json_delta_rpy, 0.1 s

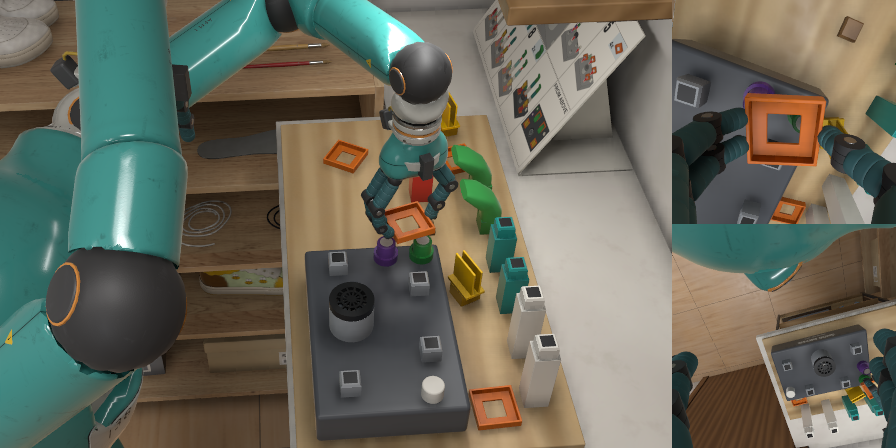R 216 44 401, 0 0 -100, 0 100 0, 126, tips 0 -75 146, 12 74 147, -12 74 147. L 462 277 148, -1 -1 -100, 87 50 -1, 50, tips 0 34 145, 12 -34 147, -12 -34 147. Base. Camera 495 -622 1030, -10 70 -71, 99 14 0

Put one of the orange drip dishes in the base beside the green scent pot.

{"left": {"position": {"x": 5.0, "y": -13.5, "z": -1.8}, "rotation": {"roll": 0.3, "pitch": -0.3, "yaw": -3.8}, "grip": 0.28}}
